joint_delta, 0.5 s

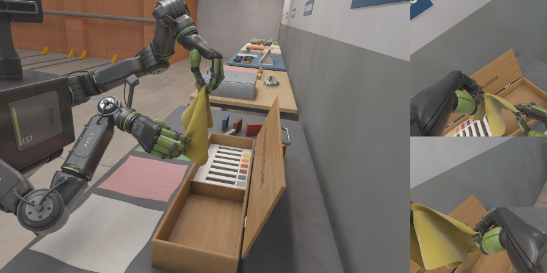R joints 61 2 -56 109 -18 -105 127, 561 26 1057, 83 45 -34, 51 -86 10, 0, tips 16 42 122, 21 56 124, 4 57 124, -13 55 122, -27 57 109. L joints 115 25 -72 73 76 -88 51, 583 93 1184, 11 -18 -98, -99 0 -11, 0, tips 16 -45 122, 22 -58 126, 4 -55 124, -12 -52 122, -28 -54 109. Torso joints 312. Base. Camera 804 -595 1357, -27 88 -39, 94 32 7

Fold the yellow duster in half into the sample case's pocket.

Rt501509497i499492497m500497500r500499500l500498500 L500500500500500500500501t500490496i498509496m500500500r500500500l500500500 B500500500
